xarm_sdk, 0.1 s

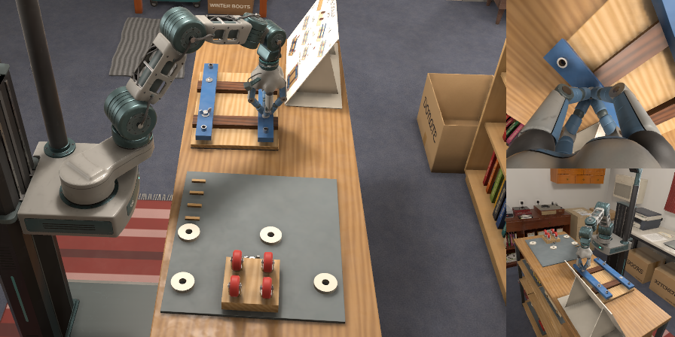R 534 372 84, 0 0 -100, -12 99 0, 6, tips 0 -11 157, 13 0 157, 0 14 157, -14 0 158. Base. Camera 514 -1280 1308, -1 75 -67, 100 3 2
arm.set_servo_cartesian([534.5, 372.1, 83.6, 179.8, -0.3, -172.8])
arm.set_gripper_position(34)
arm.move_thumb(0.0, -11.2, 157.5)
arm.move_index(12.8, 0.0, 156.9)
arm.move_middle(0.0, 14.1, 156.9)
arm.move_ring(-14.5, 0.0, 157.5)
base.move(0.0, 0.0, 0.0)

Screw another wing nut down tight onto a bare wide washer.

arm.set_servo_cartesian([533.7, 371.8, 82.8, 179.8, -0.3, -182.7])
arm.set_gripper_position(0)
arm.move_thumb(0.0, -6.4, 155.1)
arm.move_index(9.9, -1.0, 156.1)
arm.move_middle(-1.0, 11.0, 155.9)
arm.move_ring(-7.5, -1.0, 154.7)
base.move(-0.1, 0.0, 0.0)
